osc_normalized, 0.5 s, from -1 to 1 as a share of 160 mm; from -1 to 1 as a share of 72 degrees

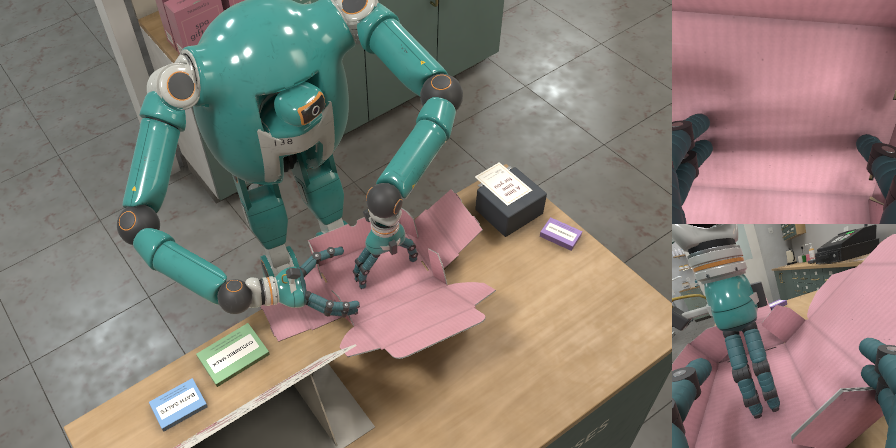R 553 -89 96, 22 97 -14, 96 -24 -17, 120, tips 0 -68 146, 12 67 146, -12 71 145. L 523 28 18, 0 -1 -100, 2 100 -1, 118, tips 0 68 145, 12 -67 147, -12 -67 147. Base. Camera 1451 -442 1459, -59 23 -77, 45 89 -8

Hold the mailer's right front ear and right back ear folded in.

[-0.279, -0.001, 0.009, 0.059, -0.017, 0.002, -0.85, 0.000, 0.000, 0.000, 0.000, 0.000, 0.000, 0.000, -0.017, 0.012, 0.000, 0.000, 0.000, 0.000, 0.000, 0.000, -0.81, 0.000, 0.010, -0.002, 0.000, 0.000, 0.000, 0.000, 0.000, 0.000, 0.000, 0.000, 0.000]
